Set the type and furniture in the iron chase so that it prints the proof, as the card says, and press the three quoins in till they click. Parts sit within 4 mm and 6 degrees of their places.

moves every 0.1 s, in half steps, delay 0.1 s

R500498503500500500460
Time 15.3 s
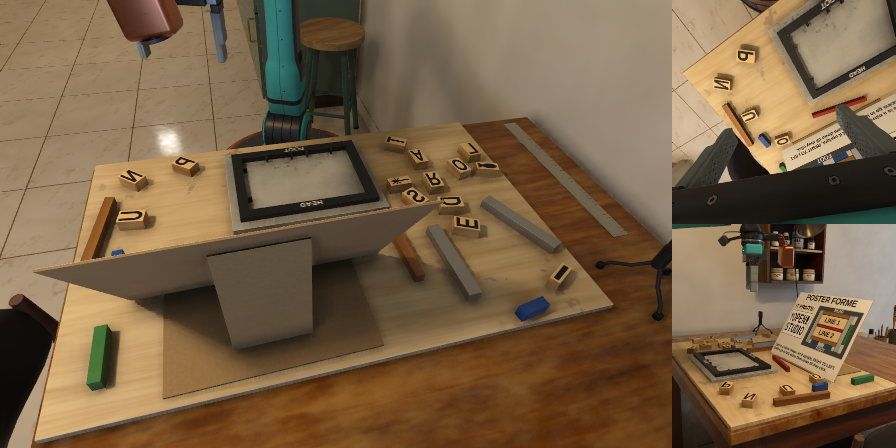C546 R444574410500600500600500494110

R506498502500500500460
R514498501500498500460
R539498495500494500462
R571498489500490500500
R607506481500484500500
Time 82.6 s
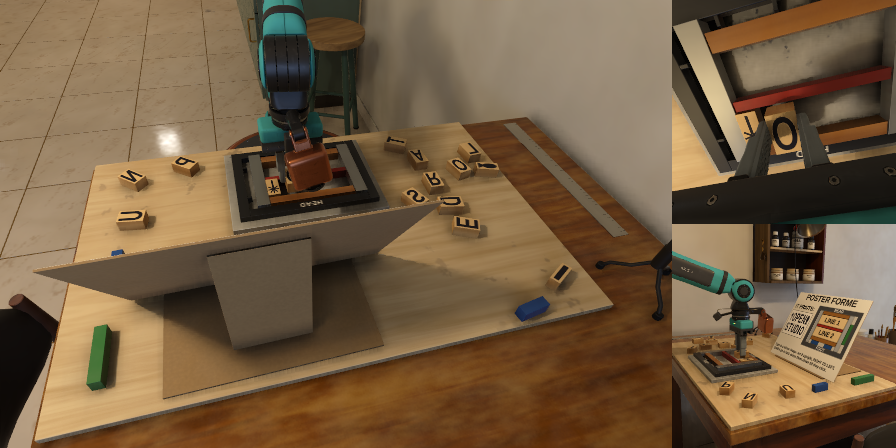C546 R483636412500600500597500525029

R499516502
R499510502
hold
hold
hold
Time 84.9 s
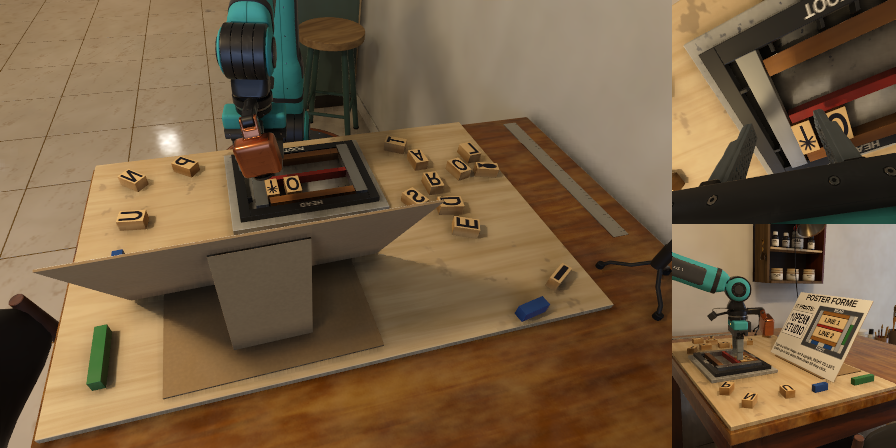C546 R461633419501600500600499501064

R354498550500548503500
R357498549500546503500
R364500547502544501500
R386500541500536503500
R413504532500528503500
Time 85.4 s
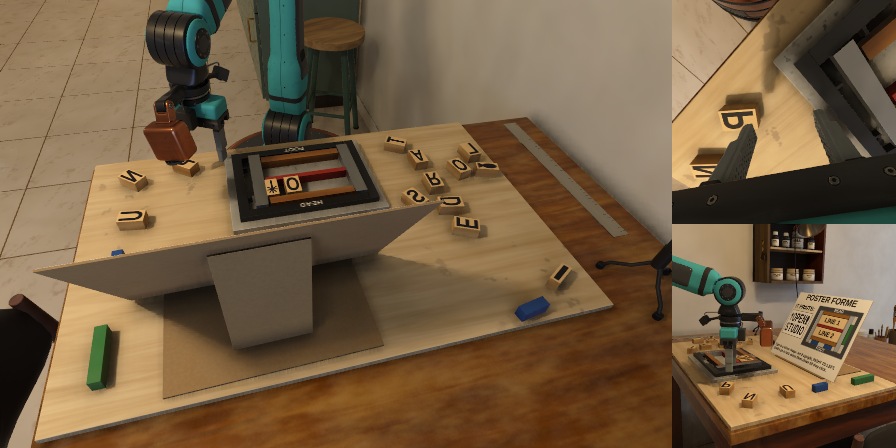C546 R435633427501600500596499471064

R447506520500516503500
R472508511
hold
hold
hold
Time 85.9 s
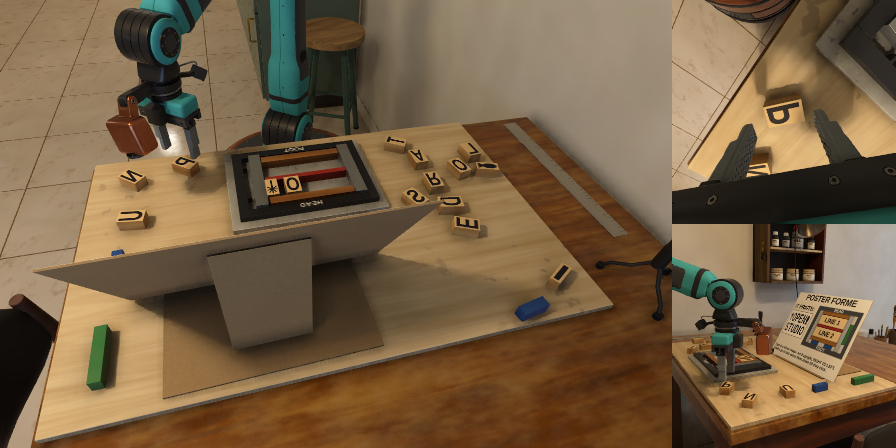C546 R423634431500600500591500459064

hold
R502498501
hold
R504498501
hold
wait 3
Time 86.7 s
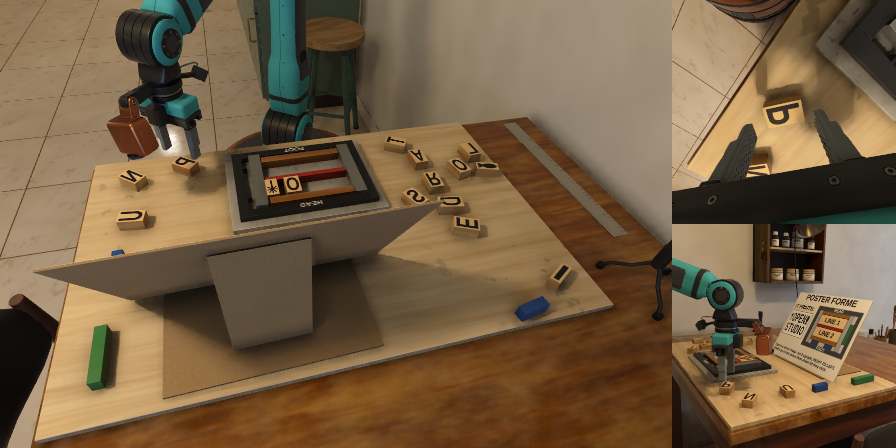C546 R423634431500600500591500460064

R502510501
R502522501
R502530501
R500532503
R500528503
R500524503
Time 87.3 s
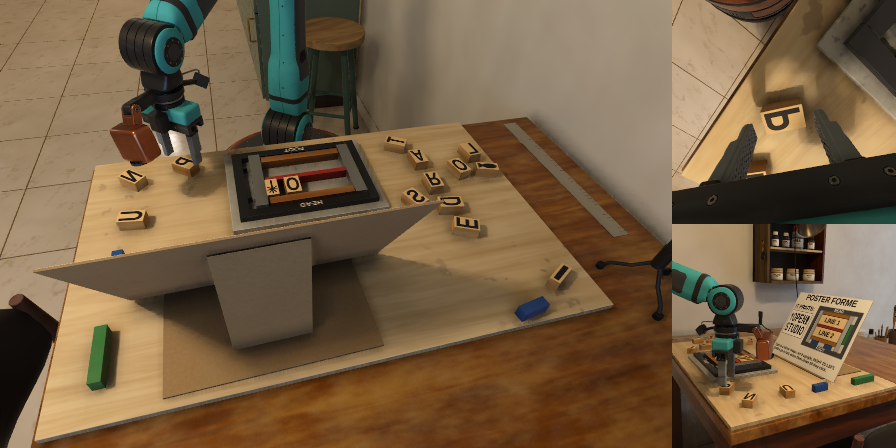C546 R423638431500600500591500460064

R502518501
hold
R500504500
hold
R499498502500500500468
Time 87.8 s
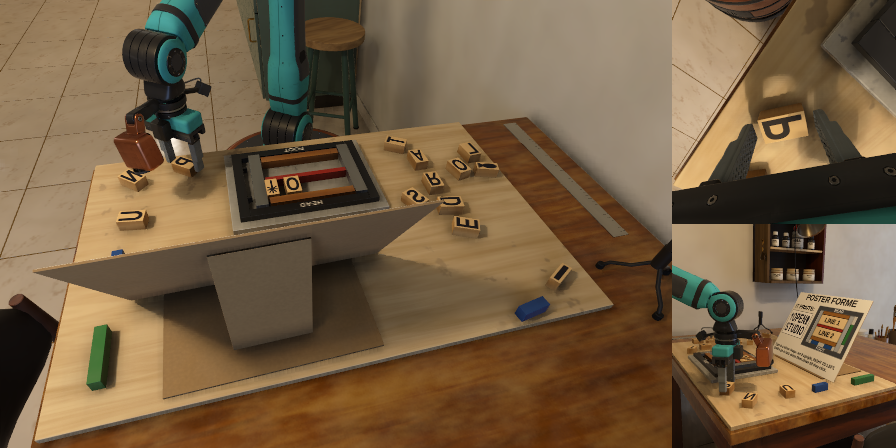C546 R423642431500600500591500460064

R502498501
hold
R502498501
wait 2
R500488503
R500476503
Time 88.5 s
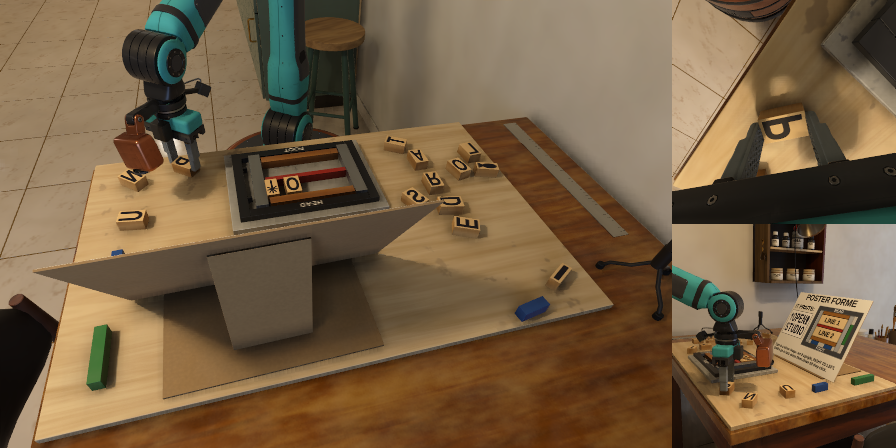C546 R423643431500600500591500460047

R502458501
R504446501500496500500
R518440496500484500500
R533440493500468500500
R559452485500446500500
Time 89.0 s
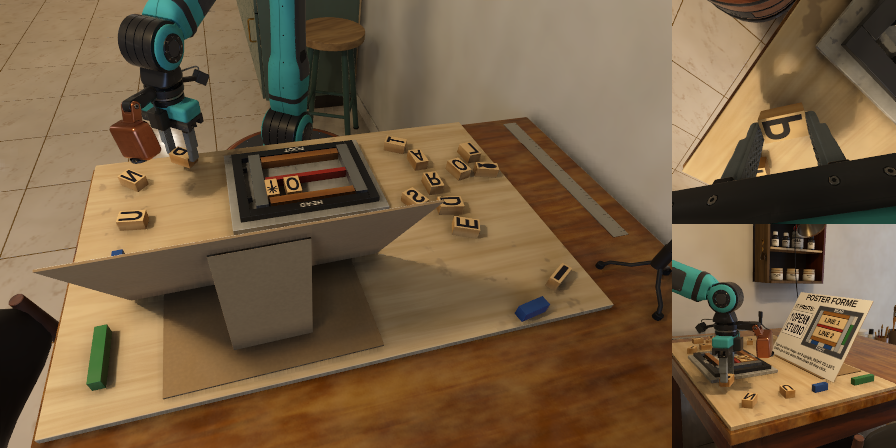C546 R424635431500600500592500462047

R580468481500426500500
R597482476500410500500
R603492473501404498500
R606496473500400497500
R607498471500398497500
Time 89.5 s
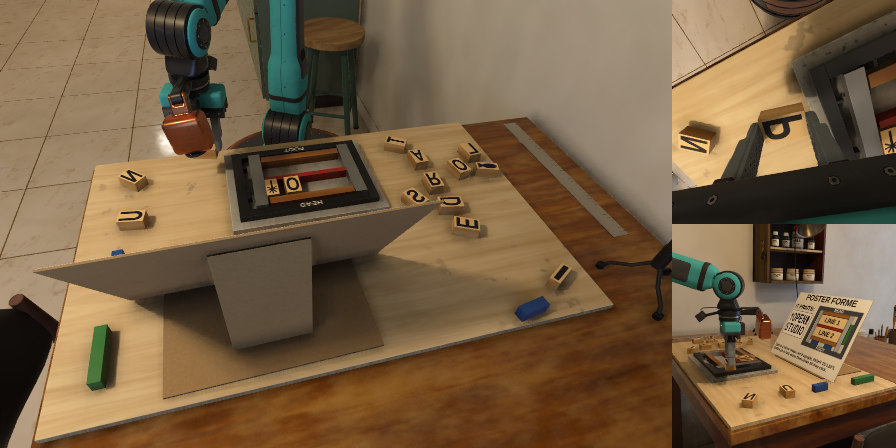C546 R439629427499600500599501511047

R609498473500398497500
R609498473500398497500
R609500473501398498500
R609500473501398498500
R609500473501398498500
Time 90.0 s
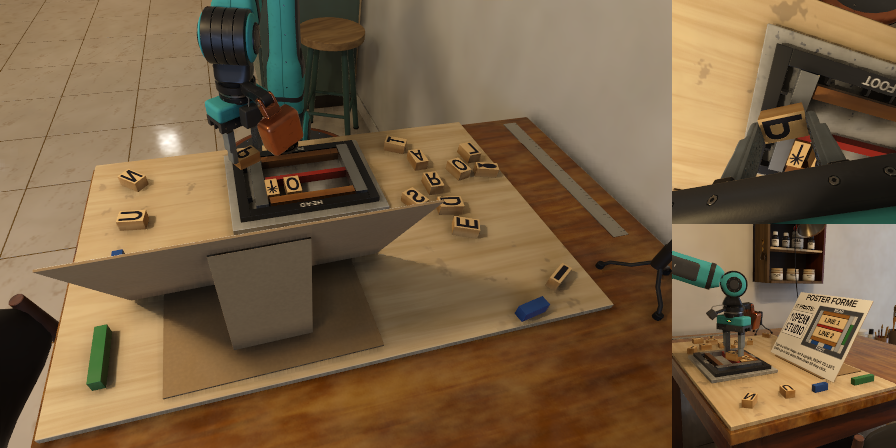C546 R461629421499600500567500574047

R607498471500398497500
R605498472500400497500
R599500475500406497500
R584504479501422498500
R565506484500440500500
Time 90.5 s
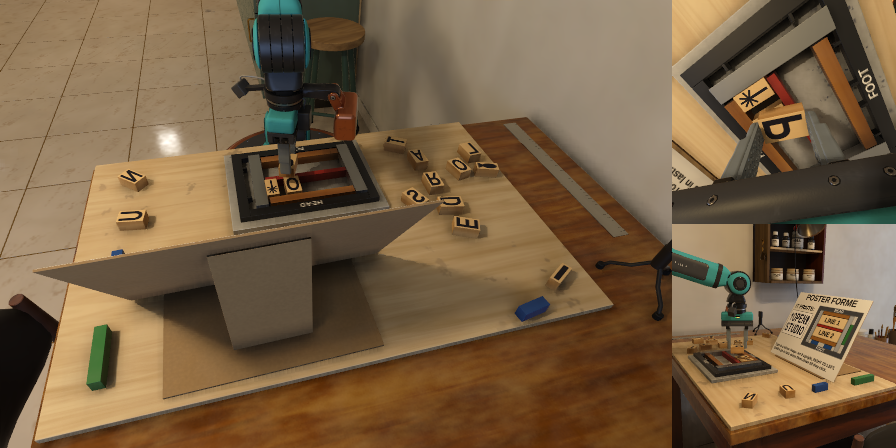C546 R483629415500600500503500600047

R540510490500462500500
R520512497
hold
hold
hold
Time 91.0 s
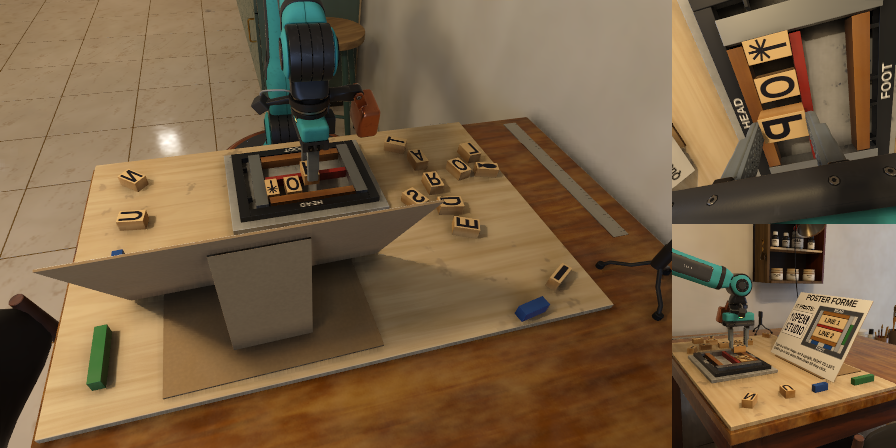C546 R492631413500600500475500597047

hold
hold
R499498502
R496498502
hold
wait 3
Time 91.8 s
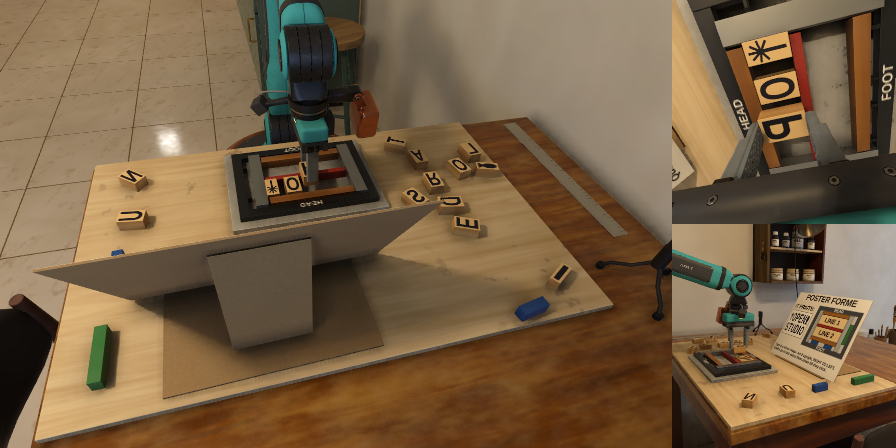C546 R491631413500600500475500597047

R499506502
R499514502
R499524502
R497528500
R494528501
R490526500
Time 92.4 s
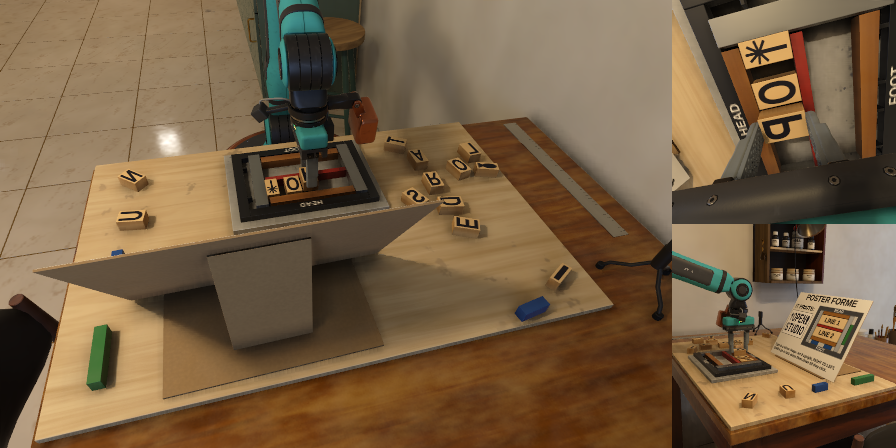C546 R491635413500600500475500597047

R486518499
R481508498
R482502497
R484498498
hold
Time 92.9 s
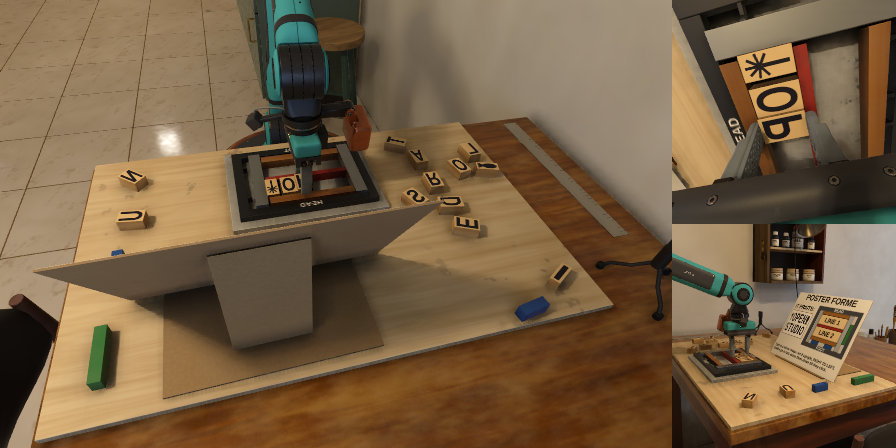C546 R488638413500600500475500597047

hold
hold
hold
R499498502498500499510
R499498502498500499505
hold
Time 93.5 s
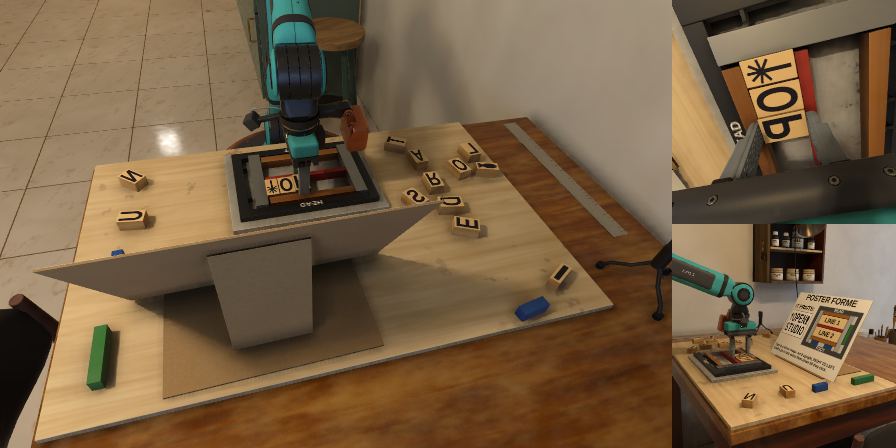C546 R487638412500600500475500597056

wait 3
R500490503
R500480503
R504470501500498500500
R512466497500494500500
R537474491500484500500
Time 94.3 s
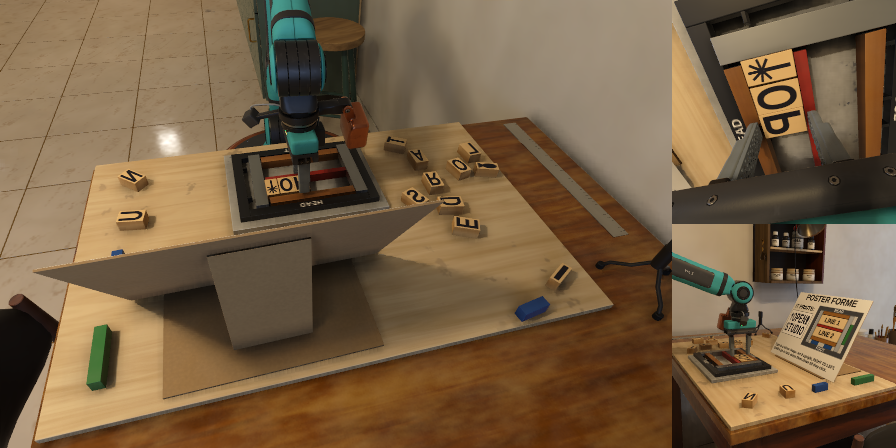C546 R487636412500600500475500597052

R567482481500472500512
R604492469500458500500
R632496460500446500500
R651498454500438500500
R659498453501436498500
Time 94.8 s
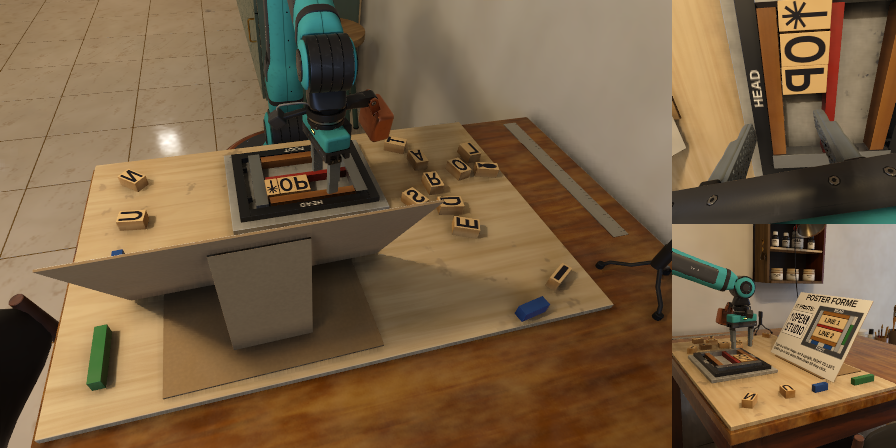C546 R502633408500600500455500590064

R665498452501434498500
R665498452501434498500
R665498452500434500500
R663498451498434499500
R659498453500434497500
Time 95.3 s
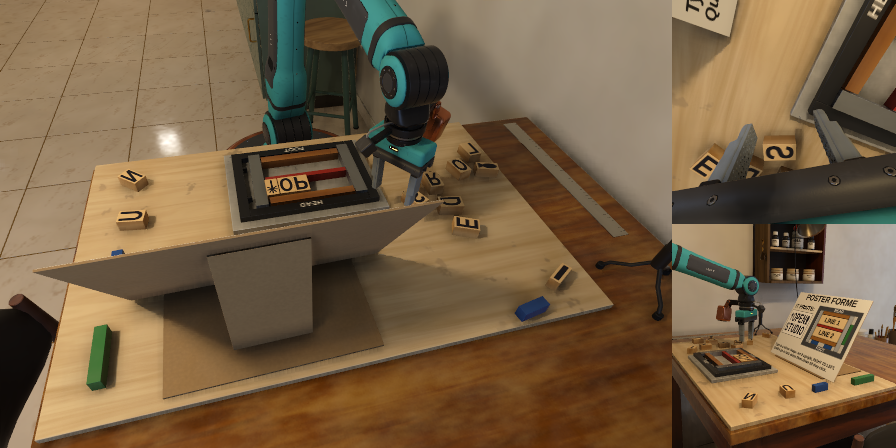C546 R535633399499600500420499560064

R651498454500438497500
R625500462501448498500
R595502472500462500500
R557504485498476499500
R528506493
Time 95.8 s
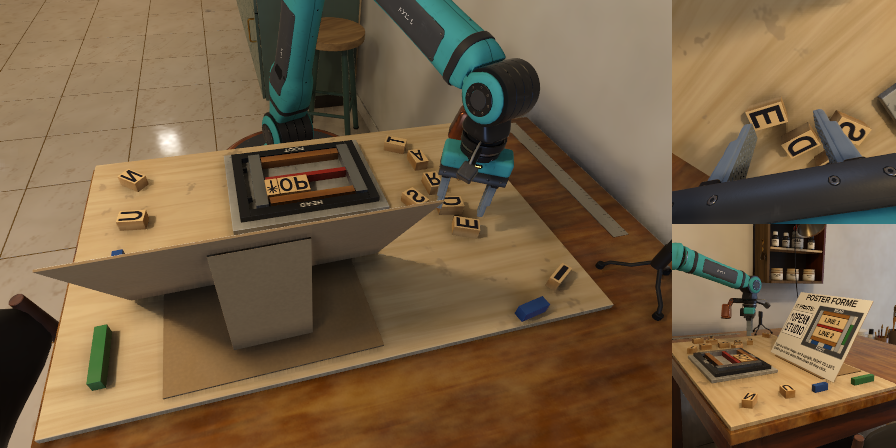C546 R564633390499600501403499524064

hold
hold
hold
hold
R499510502
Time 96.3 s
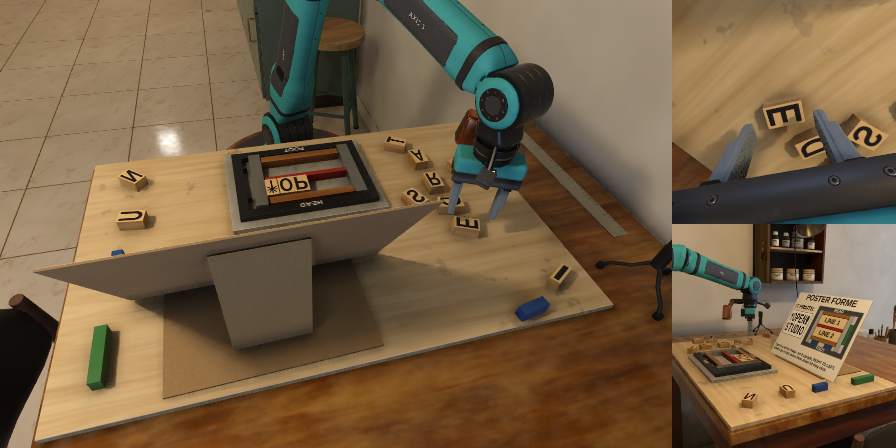C546 R567634389500600500402500519064

R500520503
R500530503
R499530502
R498528503
R498524503
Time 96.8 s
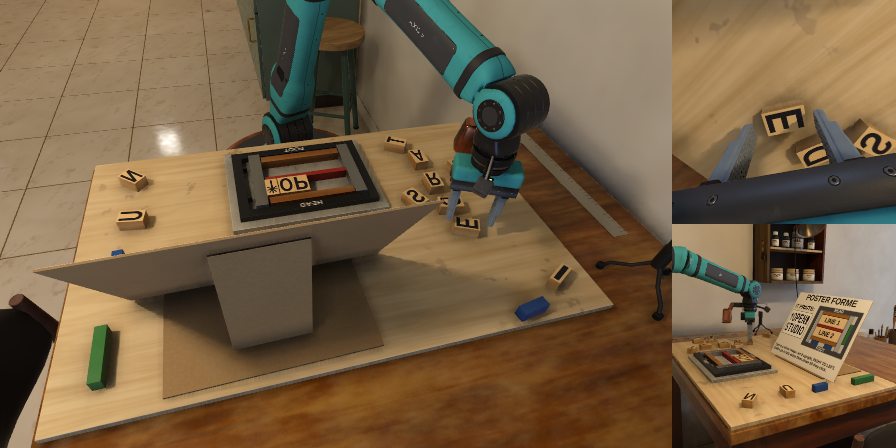C546 R567639389500600500402500519064

R498516503
R499508502
hold
hold
R499498502500500500468
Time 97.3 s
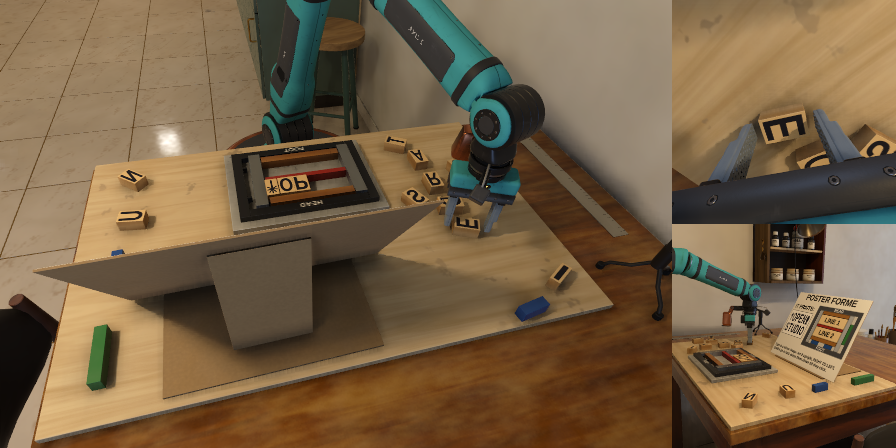C546 R567643389500600500402500519064

hold
hold
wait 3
R499486502
R499476502
R498456503
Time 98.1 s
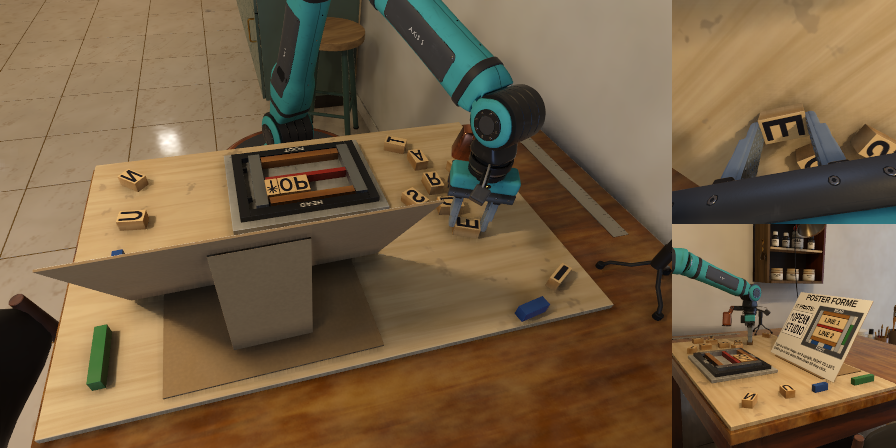C546 R567642389500600500402500519047

R492444504500502500500
R474438511500510500500
R451440518500520500500
R416452531500536500500
R386466544500550500500
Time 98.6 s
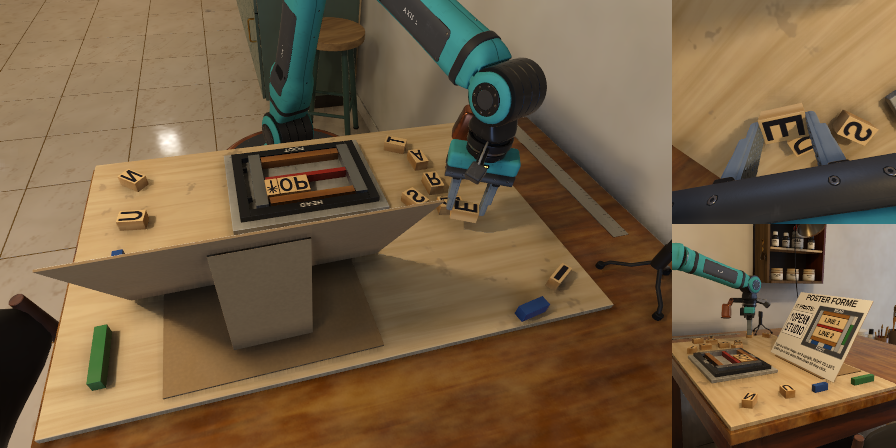C546 R563632391500600500403500526047

R363482554500562500500
R352490555500566500500
R348494557500568500500
R345496558500568500500
R347498559502570501500
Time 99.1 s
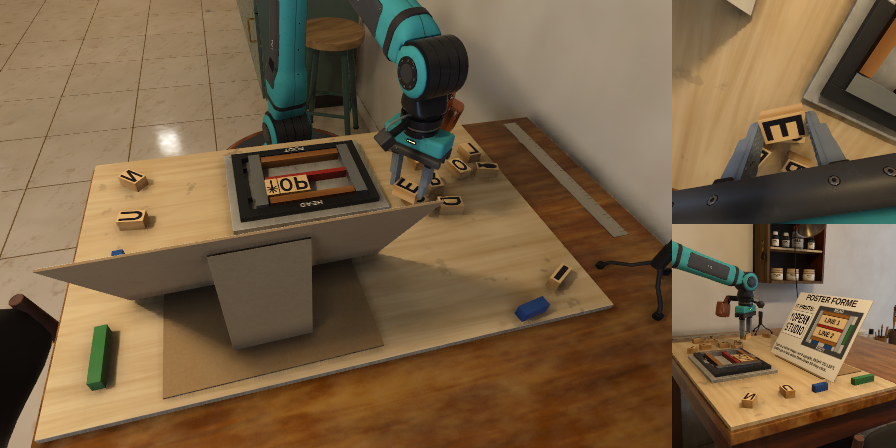C546 R535629400501600500423500564047

R347498559502570501500
R351498557500568503500
R358498555499564502500
R379500546499552502500
R408504535500540500500
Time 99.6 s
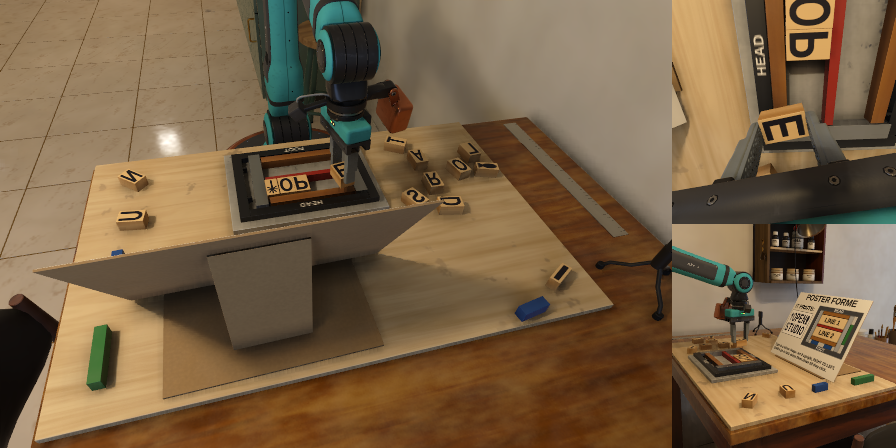C546 R505629411501600500461500592047

R443510522502524501500
R472510511
R489508504500504503500
R498504503499502502500
hold
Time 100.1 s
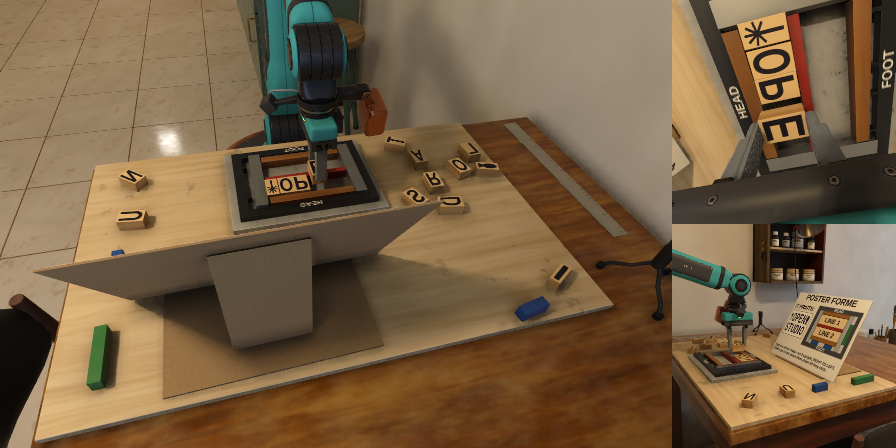C546 R495631414500600500475500597047

hold
hold
R499506502
R499516502
R499524502
R499528502
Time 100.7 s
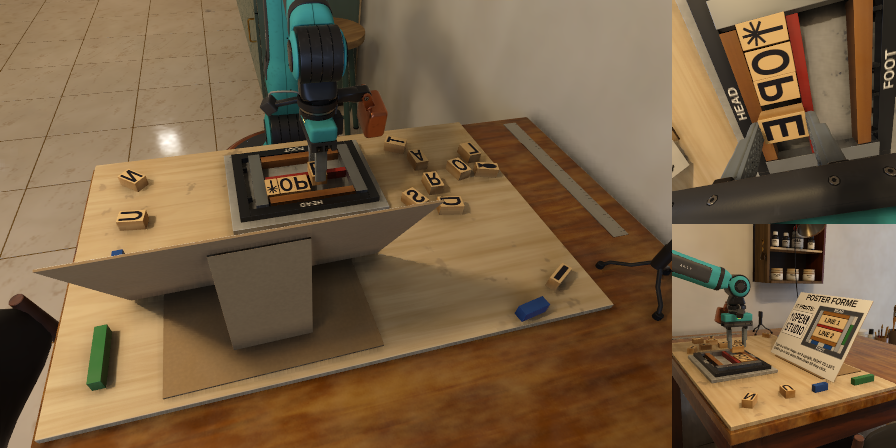C546 R495632414500600500475500597047

R497526500
R496524502
R496516502
R496510502
hold
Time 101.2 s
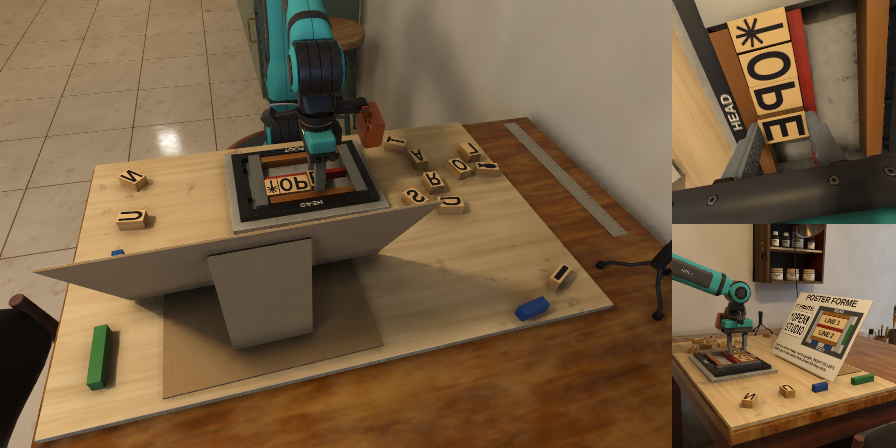C546 R495638414500600500475500597047

hold
hold
hold
R499498502500500500510
R499498502500500500505
hold
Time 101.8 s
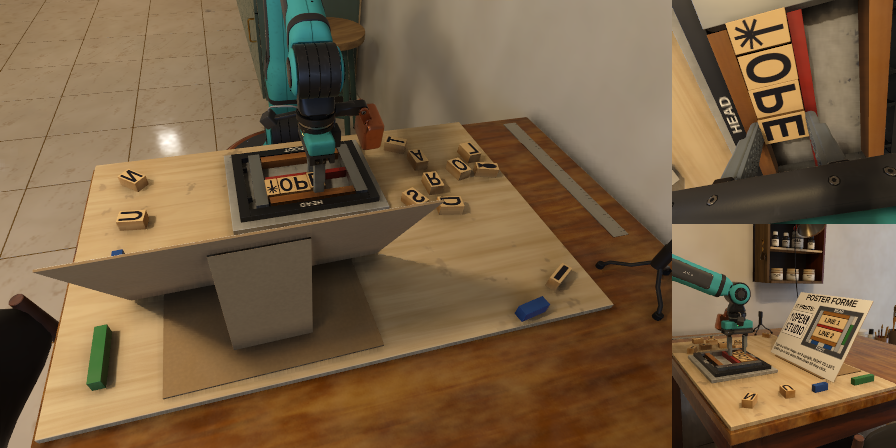C546 R494638414500600500475500597051

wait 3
R499488502
R499480502
R496470502500502500500
R488466503500508500500
R462472504500526500500
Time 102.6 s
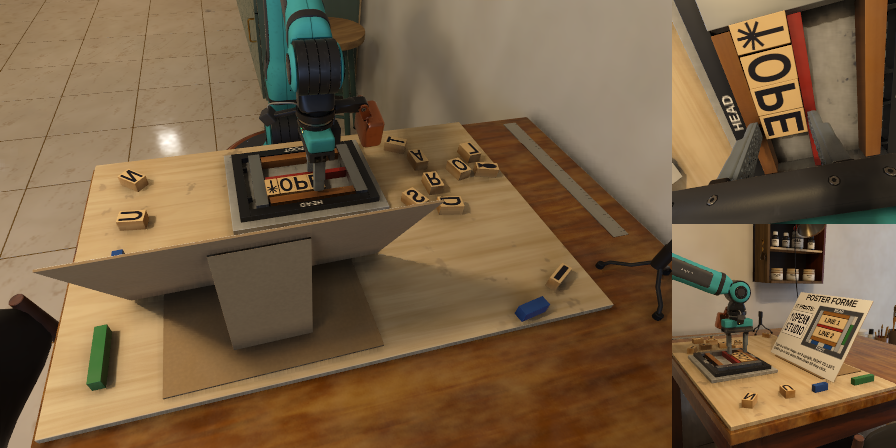C546 R494636414500600500475500597052

R431482505500548500512
R391492507500574500500
R363496511500594500500
R345498512500608500500
R336498513499614502500
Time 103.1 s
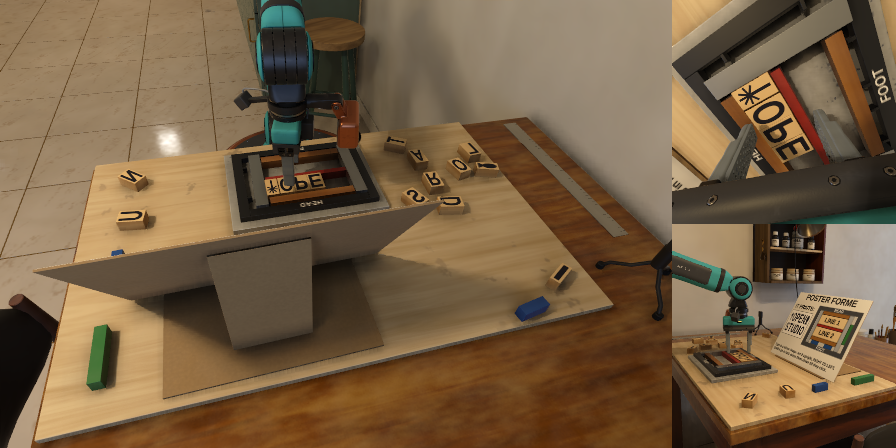C546 R479633415500600500511500599064

R332498513499616502500
R332498513500616503500
R332498513500616503500
R332498513500616503500
R331498514500616503500
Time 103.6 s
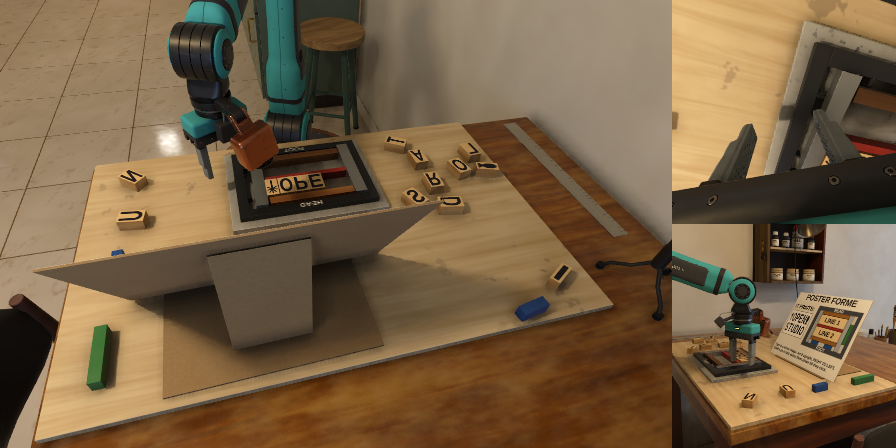C546 R446633416501600500579499561064

R331498514500614503500
R335498512500612503500
R345498512500606503500
R370500512500590503500
R401502508500568503500
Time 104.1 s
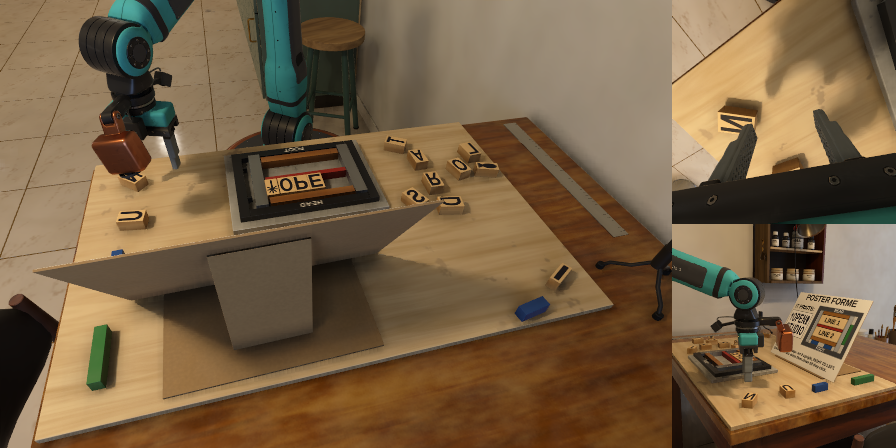C546 R413633418501600500599499485064

R441504505500542503500
R470506503
R489504502500508503500
hold
hold
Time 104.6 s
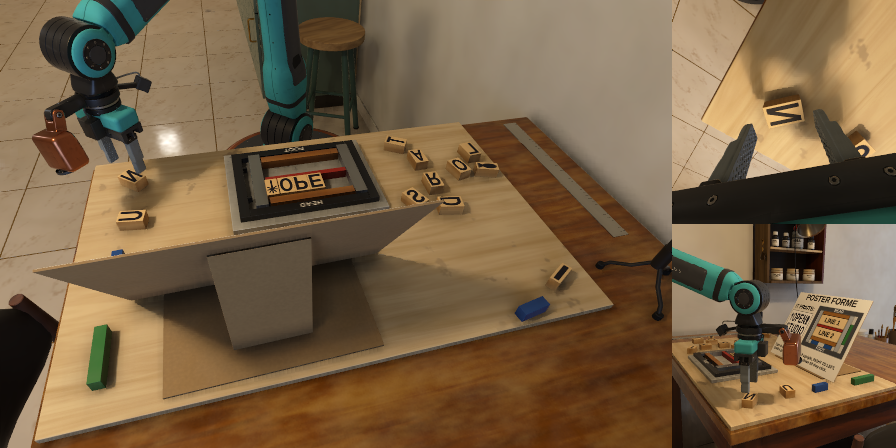C546 R399634418501600500589499455064

R502498501
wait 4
R504498501
hold
hold
hold
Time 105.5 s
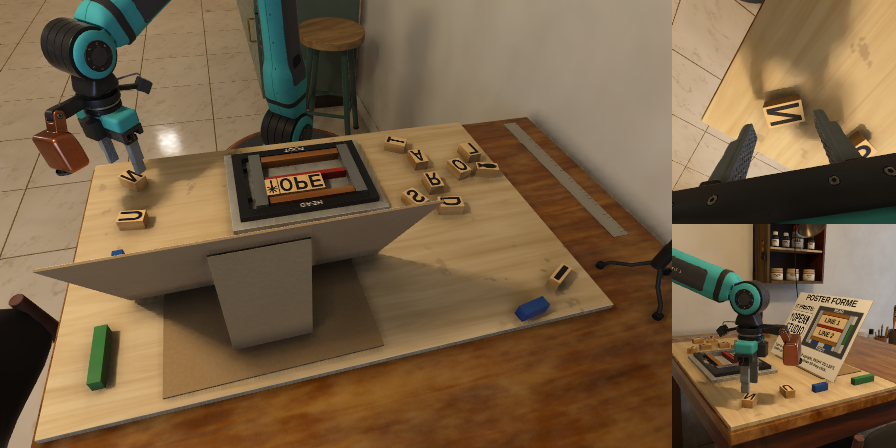C546 R399634418500600500589500455064

hold
R503508502
R503520502
R503530502
R502532501
R502528501
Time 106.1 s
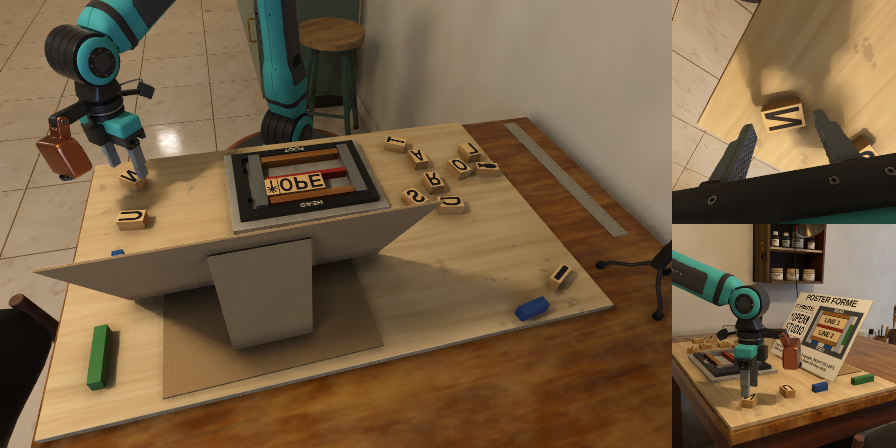C546 R400638418500600500589500455064

R502524501
R502516501
R502510501
hold
hold
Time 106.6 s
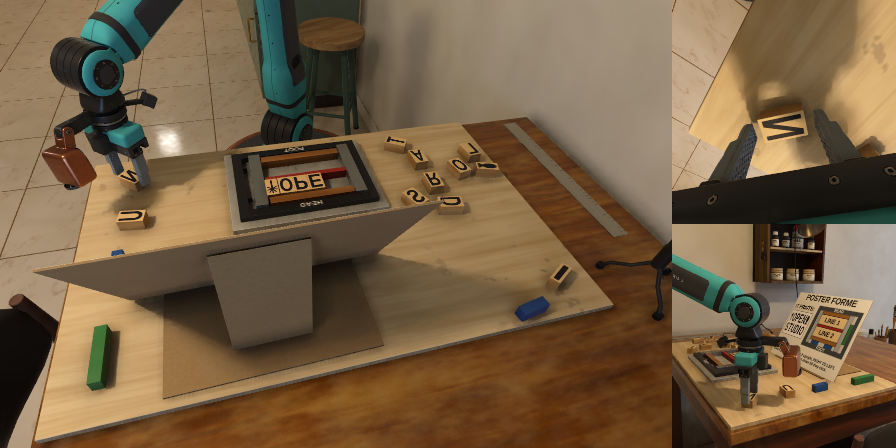C546 R400642418500600500589500455064

R502498501500500500468
hold
hold
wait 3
R500488503
R502476501
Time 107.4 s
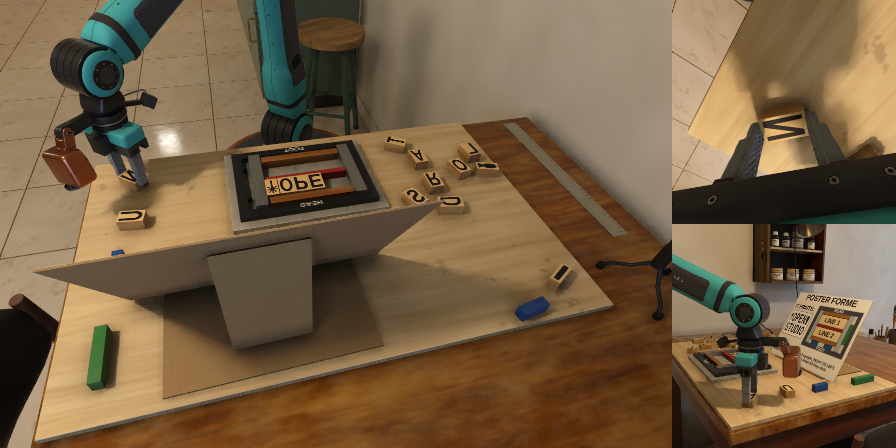C546 R400642418500600500589500455047

R503458502
R509446502
R527438501500506500500
R551440499500512500500
R590452498500520500500
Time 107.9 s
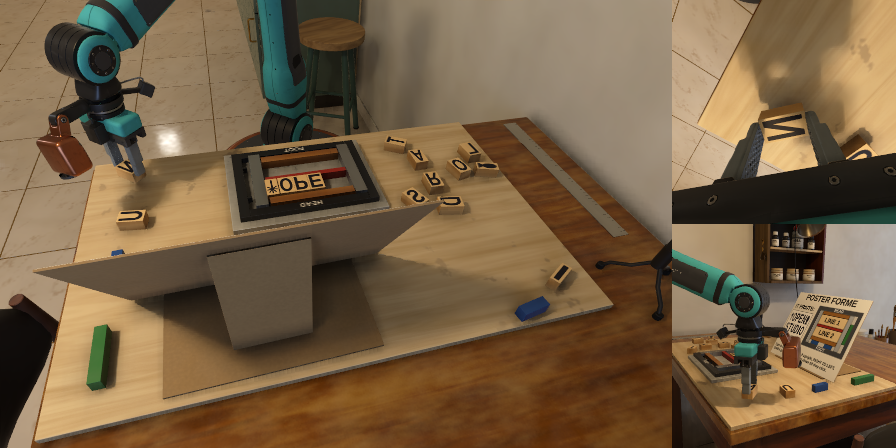C546 R401635418500600500589500454047

R622468498500528500500
R646482496500534500500
R658490497500538500500
R664496497498538499500
R665498495498538499500
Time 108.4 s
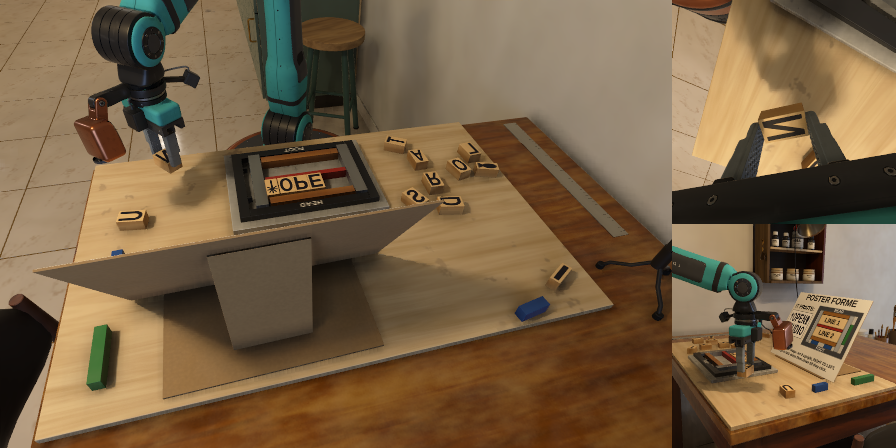C546 R424629418499600500578501438047

R666500496500538497500
R665498495500538497500
R665498495500540497500
R665498495500540497500
R666498496500540497500
